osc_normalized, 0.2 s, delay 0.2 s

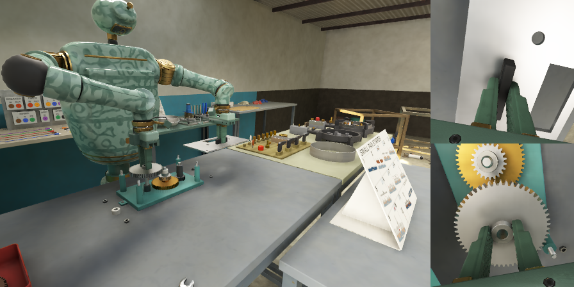R 364 -74 114, 0 0 -100, 100 -3 0, 25. L 400 282 142, 0 0 -100, -100 3 0, 11. Base. Camera 1049 -484 399, -64 72 -26, 74 67 1

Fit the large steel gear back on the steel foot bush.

[-0.002, -0.004, -0.019, 0.000, 0.000, 0.000, 0.74, 0.000, 0.000, 0.000, 0.000, 0.000, 0.000, 0.99, 0.000, 0.000, 0.000]
